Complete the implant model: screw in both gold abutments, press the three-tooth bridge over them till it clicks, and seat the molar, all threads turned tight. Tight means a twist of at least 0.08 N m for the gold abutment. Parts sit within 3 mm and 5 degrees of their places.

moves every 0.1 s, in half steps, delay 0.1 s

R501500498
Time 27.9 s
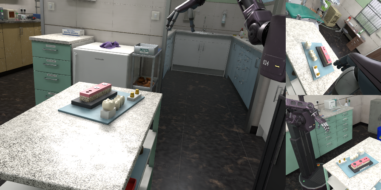C520 R536516492500600500401500483081t513490603i518589604m503590605r489590602l476588586e601456547

hold
Ri501500500r500491501l500498501
Rm501500500r500464495l502480506
Ri502500500m502500500r502446473l505455497
Rr502457456l506449473
Rl503468461
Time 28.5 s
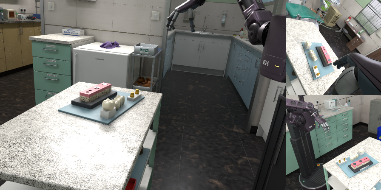C520 R536516492500600500401500483081t513490603i519589604m505590605r490542587l480553589e601456547

Rl502490471
Rl500500486
Rr500500496
Rr500501497l500501498 B503501501
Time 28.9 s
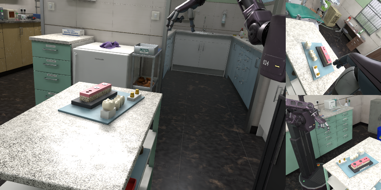C520 R536516492500600500401500483081t513489603i520589604m505590605r491533559l482532553e601456547

Rr500501497l500500499 B512502504
B525504509
B538507513
R488504493 B548510516
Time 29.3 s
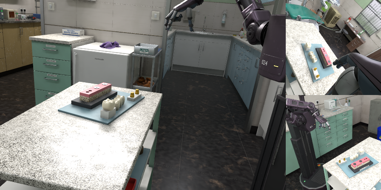C520 R531515488500600500402499481081t513489603i520589604m505590605r491534556l482533551e590456542

B555511519
B561512521
B562512521
B563512521
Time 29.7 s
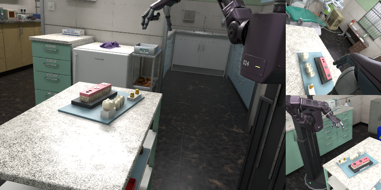C520 R505516471500600500403500476081t513489603i520589604m505590605r491534556l482533550e562456529

B560512521
B555511519
B546509516
B537507513
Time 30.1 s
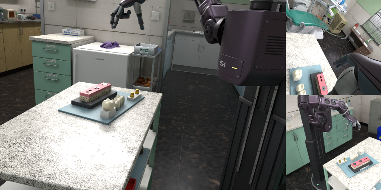C520 R480516453501600500405501470081t513489603i520589604m505590605r491534556l482533550e536456515

B526505509
B514502505
hold
hold
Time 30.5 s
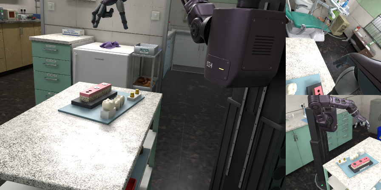C520 R471516446500600500405500468081t513489603i520589604m505590605r491534556l482533550e528456511

hold
hold
hold
hold
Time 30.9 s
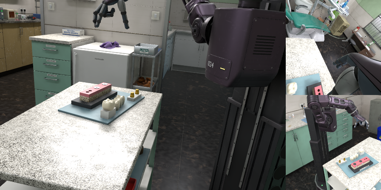C520 R473516447500600500405500468081t513489603i520589604m505590605r491534556l482533550e528456511

hold
hold
hold
hold
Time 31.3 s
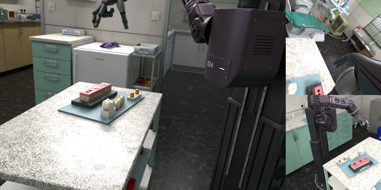C520 R472516447500600500405500468081t513489603i520589604m505590605r491534556l482533550e528456511

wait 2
R501500498e497494500
Re496490499
Re493484500
Re491482498
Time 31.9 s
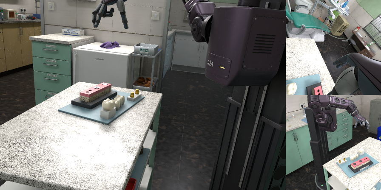C520 R472516447500600500405500468081t513489603i520589604m505590605r491534556l482533550e528455511

R501502498e490478497
Re488476496
Re485472496
Re484470495
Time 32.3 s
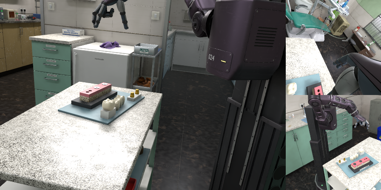C520 R472516447500600500405500468081t513489603i520589604m505590605r491534556l482533550e526450510

Re481468496
Re476468495
Re474468495
Re471470496
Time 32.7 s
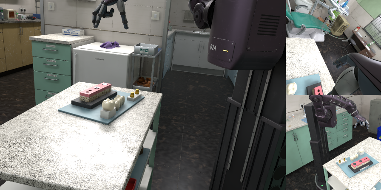C520 R472516447500600500405500468081t513489603i520589604m505590605r491534556l482533550e521441509

Re470474497
Re468478499
Re467482500
Re467482500
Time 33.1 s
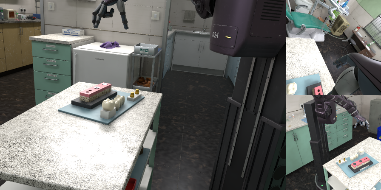C520 R472516447500600500405500468081t513489603i520589604m505590605r491534556l482533550e514436508

Re467484500
Re467486500
Re469490502
Re473492500
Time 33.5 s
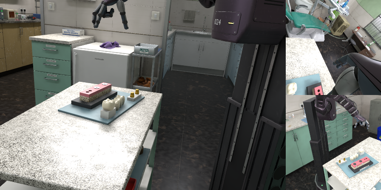C520 R472516447500600500405500468081t513489603i520589604m505590605r491534556l482533550e507433508

Re476492499
Re480492500
R502498497e482494501
Re484496501
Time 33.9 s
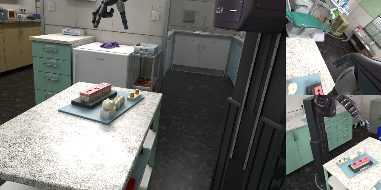C520 R472516447500600500405500468081t513489603i520589604m505590605r491534556l482533550e503431508

Re489496502
hold
Re494498501
hold
